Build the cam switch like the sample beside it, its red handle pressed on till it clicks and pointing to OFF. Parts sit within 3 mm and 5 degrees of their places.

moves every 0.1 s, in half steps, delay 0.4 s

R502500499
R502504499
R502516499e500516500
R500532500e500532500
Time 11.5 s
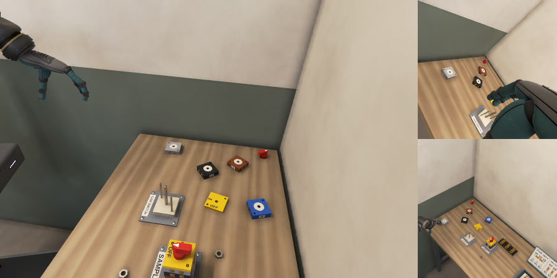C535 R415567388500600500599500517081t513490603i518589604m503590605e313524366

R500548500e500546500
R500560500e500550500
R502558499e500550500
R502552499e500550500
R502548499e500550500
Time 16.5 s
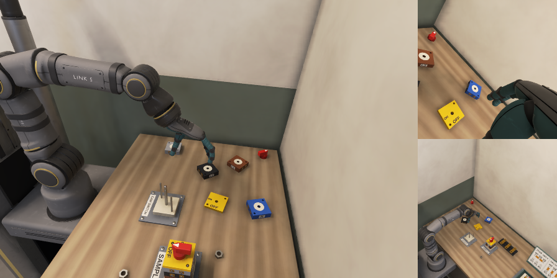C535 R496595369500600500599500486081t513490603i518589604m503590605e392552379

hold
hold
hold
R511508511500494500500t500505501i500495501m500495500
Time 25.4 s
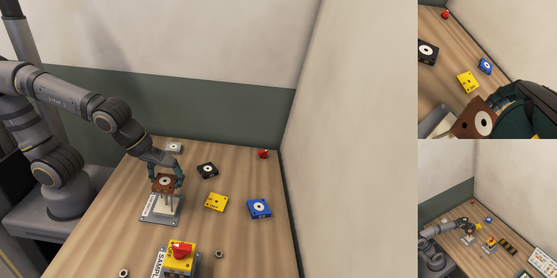C535 R479613363499600499599501486050t512508604i518571605m503571605e379556384

R500514500
R500514500
R502514499
R502514499
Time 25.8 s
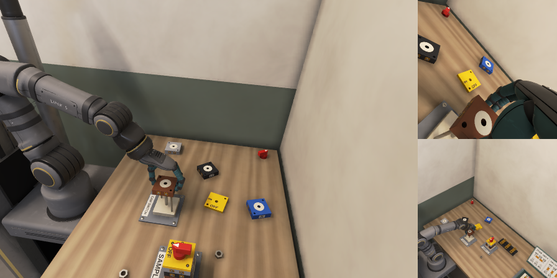C535 R480616363500600498599500486050t513508604i518571605m503571605e379556384

R502514499
R502514499
R502514499
R502514499
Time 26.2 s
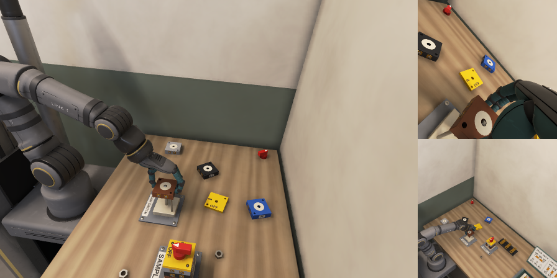C535 R479618363500600498599500486050t513508604i518571605m503571605e379556384

R502512499
R502512499
R502512499
R502514499
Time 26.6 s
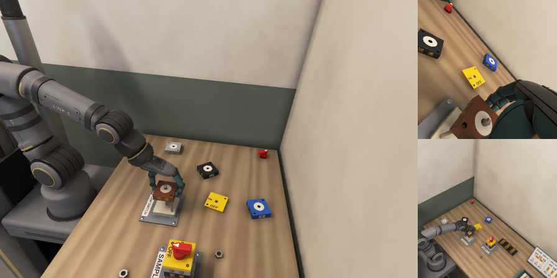C535 R479621363500600498599500486050t513508604i518571605m503571605e380555384

R502514499
R502514499
R502514499
R502514499
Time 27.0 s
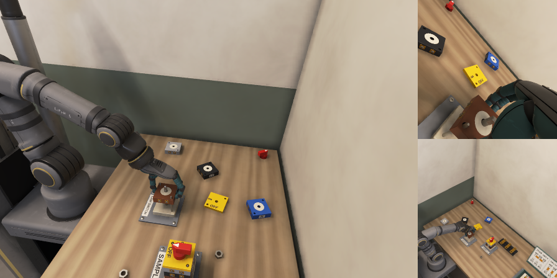C535 R480623363500600498599500486050t512508604i518571605m503571605e381555383

R502514499
R502514499
R502514499
R502512499
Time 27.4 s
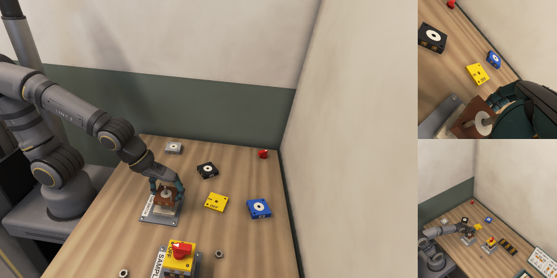C535 R480626363500600498599500486050t512508604i518571605m503571605e381555383

R502512499
R502514499
R502514499
R502514499
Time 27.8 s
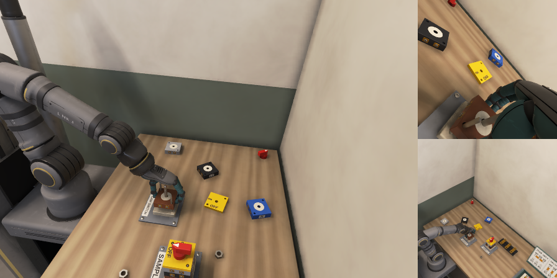C535 R480628363500600498599500486050t512508604i518571605m503571605e382554383

R502512499
hold
hold
Rt503525496i500485499m500490498
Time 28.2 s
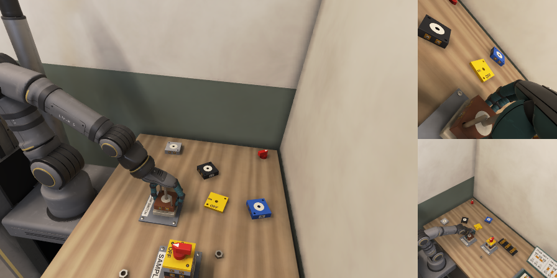C535 R480631363500600498599500486050t512508604i518571605m503571605e383554382

R502500499t501510500i500494500m500496500
Rt500499500i500501500m500501500
R502498499t500499500i500501500
R499486498t500499500i500502500m500502500
R499466498t500499500i500502500m500502500
R502436499t500496500i500504500m500504500
R503414503501498502500t500491500i500509500m500509500
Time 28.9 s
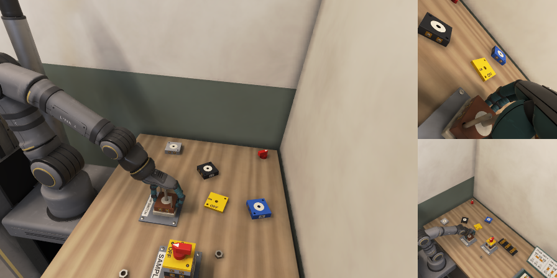C535 R480632363500600498599500486053t512506605i518572605m503572605e384554382

R515406516501492502500t500489500i500511500m500511500
R526416533500484500500t500493500i500507500m500507500
R546458557502474499500
R560502578502464499500
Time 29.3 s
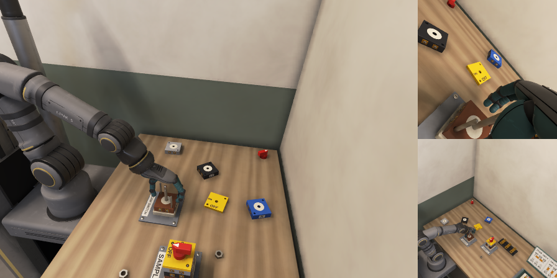C535 R480625363500600498599500486059t512503605i518575605m503575605e382555383

R569532591503458501500
R571540595502456499500
R572544597502456499500
R571546595502456499500
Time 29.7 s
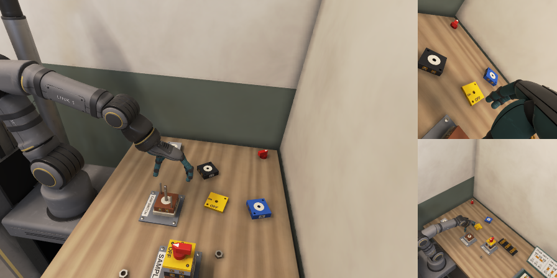C535 R485612370500600498600500497077t512495605i518584606m503584605e381555382

R569546589502458499500
R561542581502462499500
R548534563501470497500
R534526545501478497500
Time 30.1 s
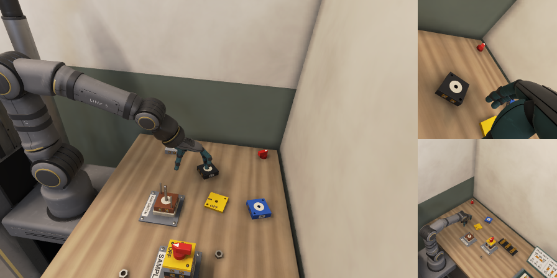C535 R497619387499600499597501524077t512495605i518584606m503584605e395552378

R519514523
R508506510502494499500
hold
hold
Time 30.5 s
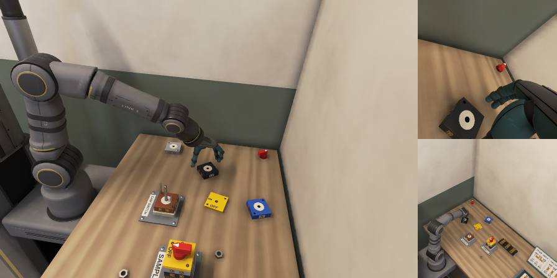C535 R507627401500600499589501545077t512495605i518584606m503584605e411552379

hold
R501516497
R500534496
R500548496
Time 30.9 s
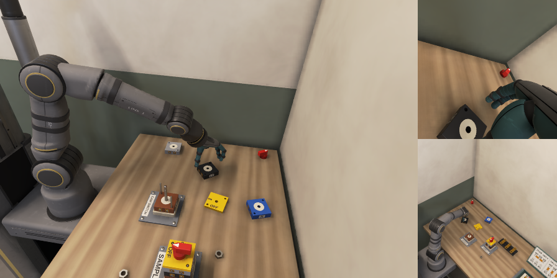C535 R509628403500600500588500548077t512495605i518584606m503584605e415553379

R500548496
R501534497
hold
hold
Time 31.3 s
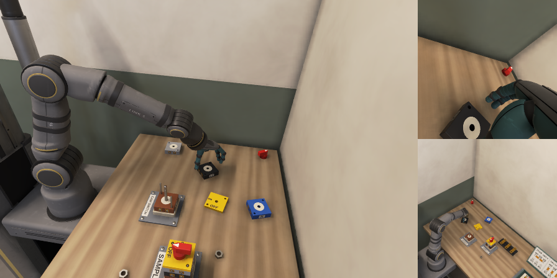C535 R509632403500600500588500548077t512495605i518584606m503584605e416553379

hold
R500498500t500502500i500498500m500498500
Rt500508500i500492500m500492500
Rt500511500i500489500m500489500
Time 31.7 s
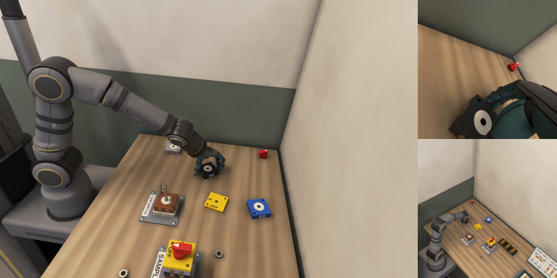C535 R509637403500600500588500548077t512495605i518584606m503584605e419554379

R500500500t500510500i500490500m500489500
Rt500510500i500490500m500488500
Rt500510500i500489500m500488500
Rt500503500i500499500m500499500
Rt501515499i500495500m500498499
Rt501526496i499489498m501495498
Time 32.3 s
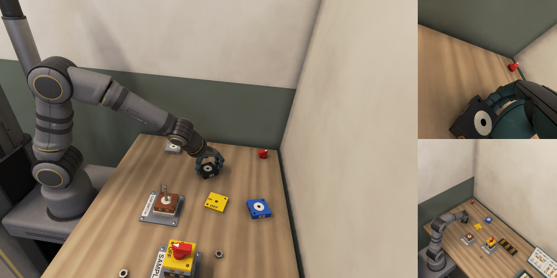C535 R509637403500600500588500548057t512505605i518573606m503574606e419554379

R499496498t502529495i499485498m501492498
R499482498t502528495i499482497m501488498
R498464494500498500500i500481497
R486440480500486500500
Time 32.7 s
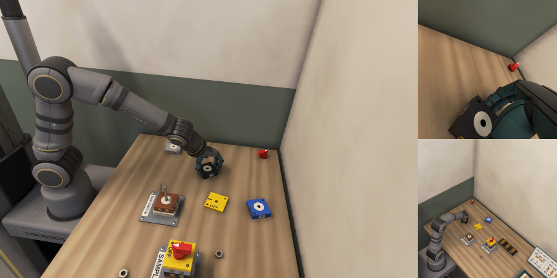C535 R509637403500600500588500548052t513506605i518570606m503571606e419554379

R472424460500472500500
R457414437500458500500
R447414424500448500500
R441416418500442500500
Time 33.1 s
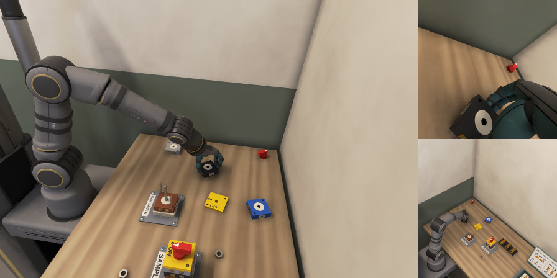C535 R509634403500600500587500549050t513508605i518570605m504571605e417553379

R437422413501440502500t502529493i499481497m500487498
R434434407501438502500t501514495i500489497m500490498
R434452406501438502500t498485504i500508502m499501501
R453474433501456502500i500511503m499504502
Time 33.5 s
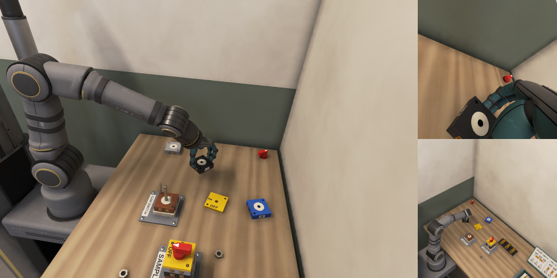C535 R502620394500600500575500566045t513511605i518567605m504569605e409552378

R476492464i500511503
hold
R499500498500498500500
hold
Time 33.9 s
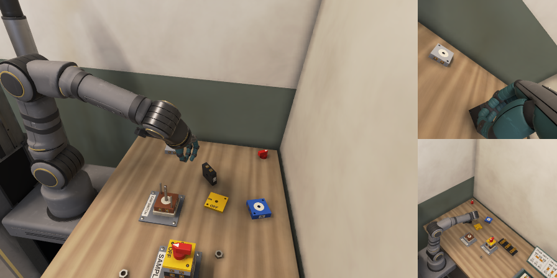C535 R490608378501600500545500589004t514536600i518549602m504555603e407552376

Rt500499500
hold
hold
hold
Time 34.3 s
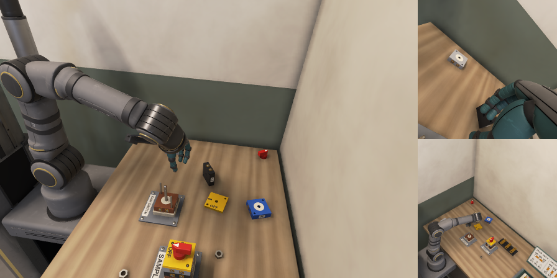C535 R487607374500600500536500593029t512519604i517560605m503560605e408552375

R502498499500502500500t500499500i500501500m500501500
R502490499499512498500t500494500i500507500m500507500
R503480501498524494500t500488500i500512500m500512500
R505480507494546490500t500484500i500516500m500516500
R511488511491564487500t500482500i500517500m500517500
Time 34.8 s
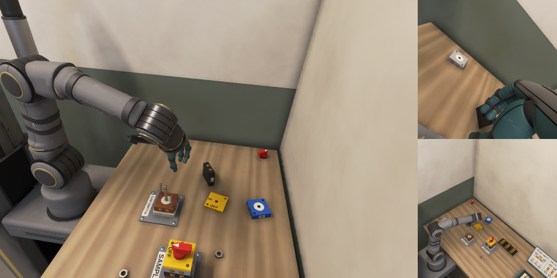C535 R487607374500600500536500593029t512518604i518560605m503560605e408552375

R517502517487578483500i500512500
R521514522485586484500
R525526525482590486500
R527532526480590488500
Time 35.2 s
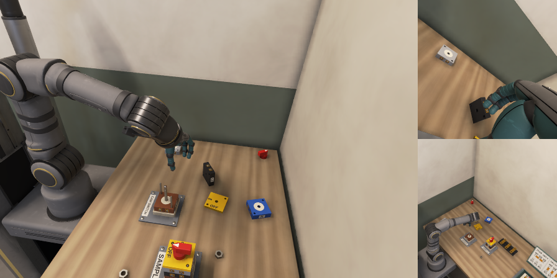C535 R488605374503600498548500588051t512508604i518571605m503571605e403551376

R532538528477590492500
R535540529476588494500
R535542529476588499500
R534542528477586502500
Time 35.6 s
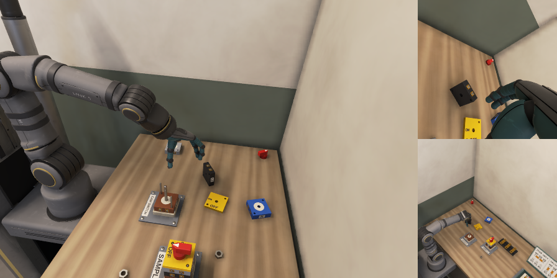C535 R492607378508598484589501546075t512495604i518584605m503583605e390552381

R532532526481578501500
R533516524484566498500e649506376
R533504519488560496500
R537514524484564504500
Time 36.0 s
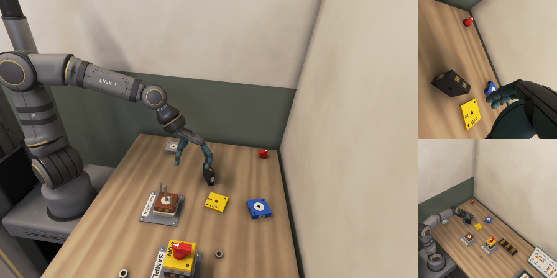C535 R497615382495594468600502493075t512495604i518584605m503583605e394553390

R543522528482576509500
R544522530482582515500
R542520531483582517500e630606587
R533514526487570516500e586590602
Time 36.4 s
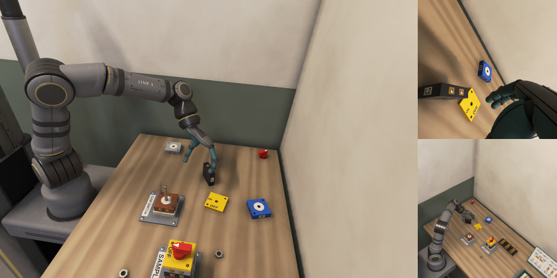C535 R502618386480591465588501452075t512495604i518584605m503583605e419554374

R524510523490552512500e547568606
R514500514494530507500e518540579
Re504518544
hold
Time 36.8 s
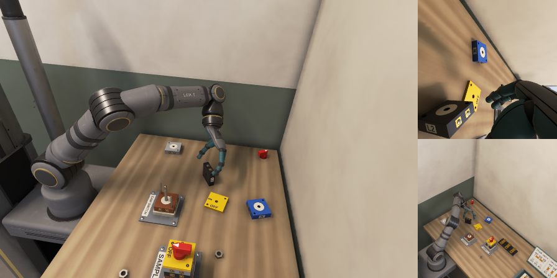C535 R508621391458586471559501419075t512495604i518584605m503583605e448570377

hold
hold
hold
hold
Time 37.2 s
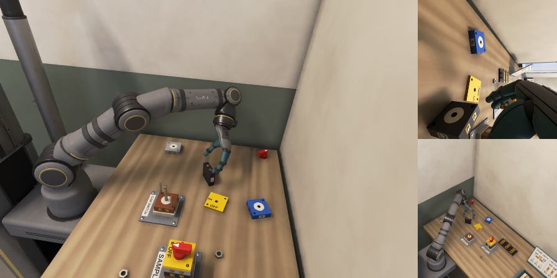C535 R511622394447582478538500407075t512495604i518584605m503583605e454579392

hold
R497498499
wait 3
R499510498
R499524496
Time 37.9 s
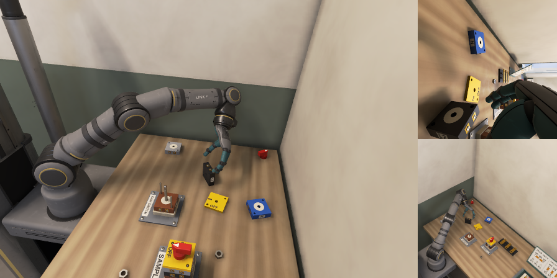C535 R511622394447582478538500408075t512495604i518584605m503583605e453579393

R498540494500498500500
R498550494
R499548496502498499500
R499538498
R499522498
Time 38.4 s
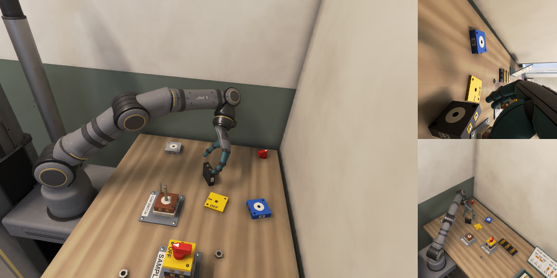C535 R511622394447582478538500408075t512495604i518584605m503583605e453579392

hold
hold
hold
R500500500t500504500i500497500m500497500
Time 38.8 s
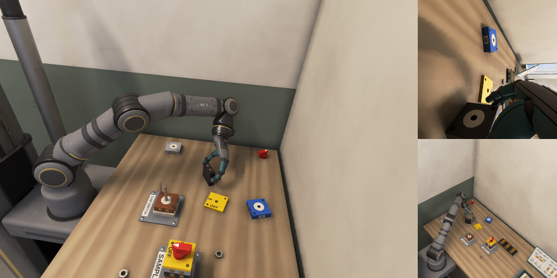C535 R510631394448582478539500408075t512495604i518584605m503583605e454579391

Rt500509500i500492500m500492500
Rt500512500i500488500m500488500
R501500497t500512500i500489500m500488500
Rt500512500i500489500m500488500
Rt500501500i500499500m500497500
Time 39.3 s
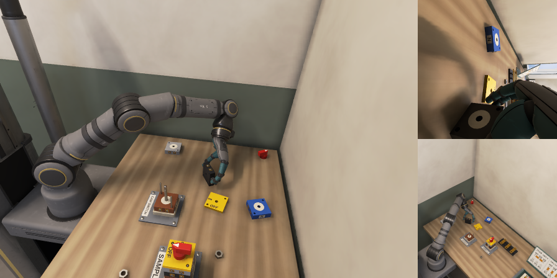C535 R510633394448582478539500408072t512497604i518582605m503582605e454579391

Rt501512500i500495500
Rt502523497i500489499m501496498
Rt502530495i500484498m501492498
R499498498i500483498m500491498
R499484498t502528494i499481497m500489498
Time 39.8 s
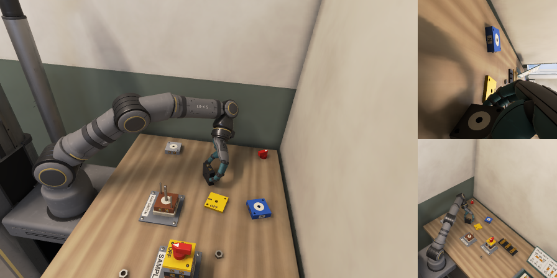C535 R511633394448582478539500408053t512505604i518571606m503571606e454579391

R503468497501498497500
R518444487507490484500
R534430472515478471500
R547426456526466456500
R546430448533458447500
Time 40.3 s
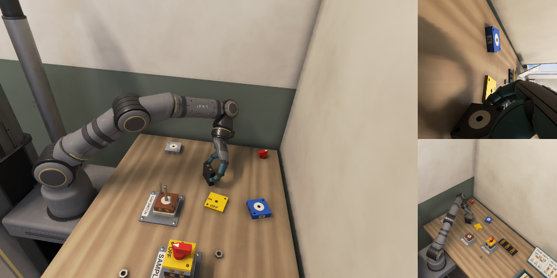C535 R511633394448582478539500408050t513509605i518571606m503572605e454579391

R516438447542454441500
R478446448546452442500
R433454453552452446500
R404462457554452451500
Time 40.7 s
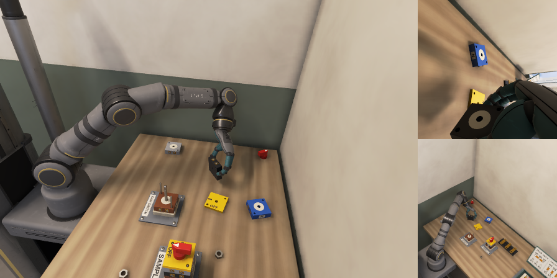C535 R516622390463591480549501413050t513508604i517571605m503571605e448571387

R391466456558454456500
R391468452559456458500e332508503
R398478447561458464500e369520460
R406492444563458469500
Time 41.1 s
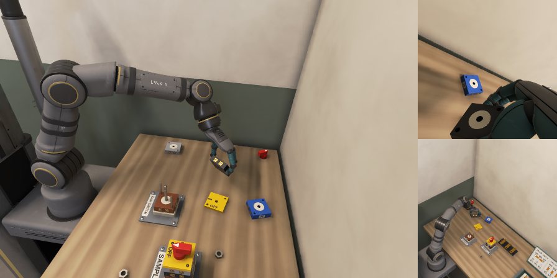C535 R516613382500600502573501432050t513508604i517571605m503571605e419554378

R417512440565456475500
R427528434565456479500
R443532441554462484500
R460528451541472489500
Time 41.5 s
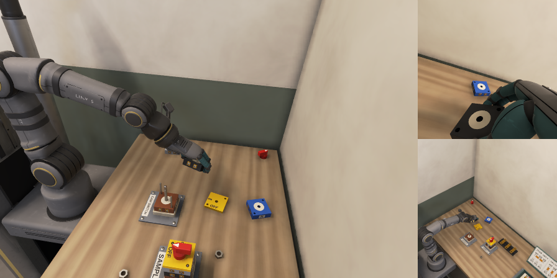C535 R497607375519590538589500455050t513508604i517571605m503571605e387553379

R478516470523482493500
R490508485
hold
hold
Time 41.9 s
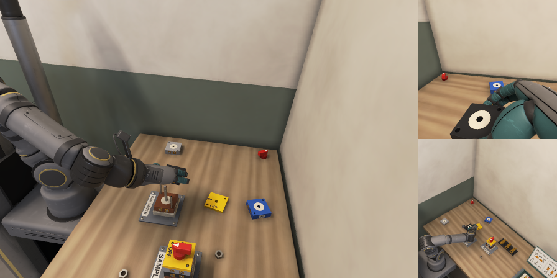C535 R483610365516565574598500479050t513508604i517571605m503571605e384555367

R502498499501500502500
hold
hold
Rt501528494
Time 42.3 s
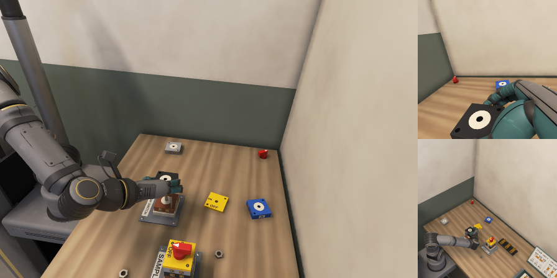C535 R479612361512557581599499486050t513508604i517571605m503571605e391553366

hold
hold
R503500501
hold
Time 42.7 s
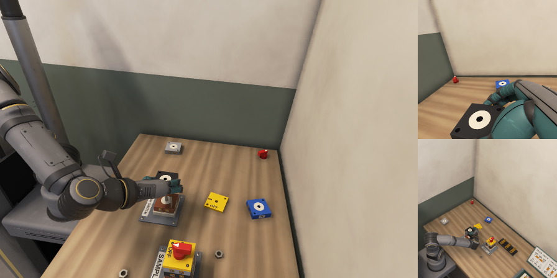C535 R479612361512557581599500486050t513508604i517571605m503571605e391553366

hold
hold
hold
R500504500
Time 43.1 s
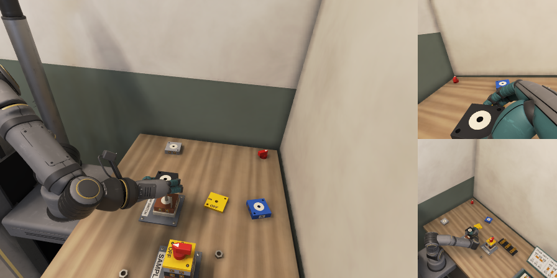C535 R480612361512557581599500486050t512508604i517571605m503571605e391553366

R500508500
R500512500503500501500
R500512500
R498514501
R499514498
R499514498
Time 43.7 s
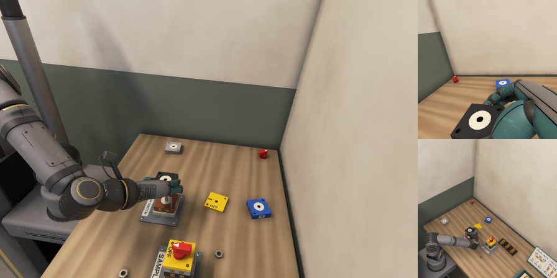C535 R479613362512557581599500486050t512508604i517571605m503571605e391553366

R502514499
R502514499
R502514499501500502500
R502514499
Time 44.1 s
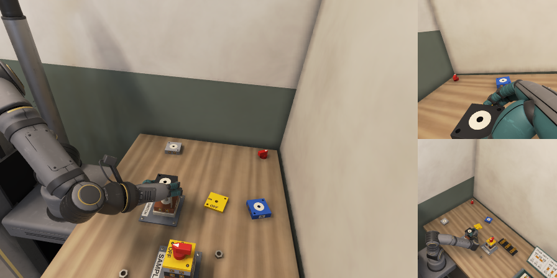C535 R479615362511556582599500486050t512508604i517571605m503571605e394553366

R500512500
R500512500
R500514500
R502514499
